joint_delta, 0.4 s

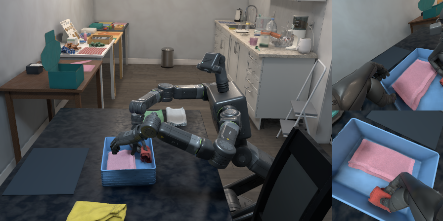R joints 109 -14 -91 52 99 -77 71, 517 216 820, -57 27 -78, 82 7 -57, 9, tips 18 28 126, 21 52 126, 4 52 126, -12 47 121, -28 49 109. L joints 95 74 -58 84 104 -66 -4, 582 420 932, 9 -29 -95, -95 27 -17, 52, tips 15 -14 124, 21 -80 125, 4 -80 125, -13 -80 121, -28 -82 109. Torso joints 132. Base. Camera 458 1698 1632, -4 -93 -37, -100 3 2

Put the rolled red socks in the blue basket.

R484493496479492508485491t498520494i499489496m500495498r500500500l500501500 L500500500500500500500501t500500500i500501500m500500500r500500500l500500500 B500500500
